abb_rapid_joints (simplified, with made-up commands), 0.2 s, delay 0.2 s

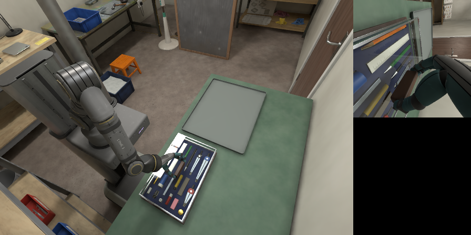R joints 1 26 -14 136 -80 -50 -26, 427 32 69, 60 -1 -80, 1 100 0, 66, tips 13 3 105, 18 82 106, 4 81 105. Torso joints 567. Base. Camera 633 -188 799, -37 49 -79, 87 49 -11
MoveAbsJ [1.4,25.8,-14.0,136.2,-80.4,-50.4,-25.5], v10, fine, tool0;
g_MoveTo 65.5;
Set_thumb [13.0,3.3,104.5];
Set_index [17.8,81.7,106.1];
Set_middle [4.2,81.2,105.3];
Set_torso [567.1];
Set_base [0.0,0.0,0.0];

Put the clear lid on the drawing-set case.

MoveAbsJ [1.6,27.2,-13.7,136.2,-78.4,-50.6,-27.8], v30, fine, tool0;
g_MoveTo 50.6;
Set_thumb [12.2,17.4,104.2];
Set_index [17.4,76.8,107.0];
Set_middle [4.2,72.9,105.2];
